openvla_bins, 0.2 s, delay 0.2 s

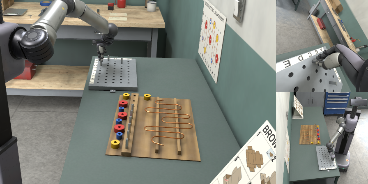R -192 -174 1809, -4 90 44, -45 -41 80, 2, tips 13 30 105, 20 43 106, 5 46 105, -8 35 50. Base. Camera 689, 4 -90 -43

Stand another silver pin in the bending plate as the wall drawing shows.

128 132 129 128 128 128 0 128 128 128 128 128 128 128 128 128 128 128 128 128 128 128
